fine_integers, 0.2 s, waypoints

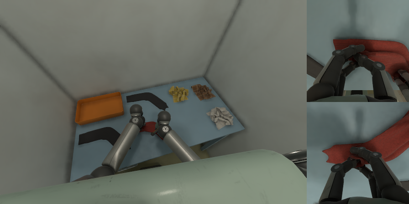R 411 -115 828, 1 1 -100, 80 60 1, 0, tips 0 -1 143, 23 -9 141, 0 15 149, -23 -10 141. L 476 39 828, -1 1 -100, 2 -100 -1, 0, tips 0 -2 140, 23 6 141, 0 -16 149, -23 7 140. Base. Head -9 54. Camera 126 -11 1624, 57 -9 -81, -15 -99 0
41106,-11482,82781,13980,28022,171,0,0,-138,14344,2303,-860,14127,0,1548,14931,-2303,-1003,14079,47619,3932,82760,-31304,-290,110,0,0,-178,14001,2303,636,14076,0,-1561,14920,-2303,706,14035,0,0,0,-1518,9481

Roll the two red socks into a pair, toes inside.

41189,-11473,82326,13761,28071,207,0,0,1974,12853,2303,-999,14046,0,-827,14001,-2303,-1073,14042,47608,3933,82240,-31308,-293,84,0,0,-1533,13086,2303,680,14049,0,766,13967,-2303,709,14026,-9,-58,-1,-1515,9482
